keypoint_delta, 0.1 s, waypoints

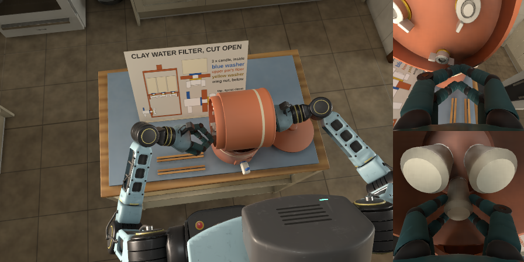R 171 911 330, -96 24 -15, -13 10 99, 35, tips 18 -26 130, 19 25 131, -19 24 130, -19 -24 130. L 33 929 281, 84 53 7, 14 -10 -99, 0, tips 19 8 127, 19 -3 125, -19 -6 127, -19 4 127. Base. Camera 1941, 0 95 32, 100 0 0

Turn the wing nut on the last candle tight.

R500499500498502512501499485t499524491i505464482m504466484r504535483 L500500499500500497499500506t500505503i500492504m500498501r500502501 B500500500
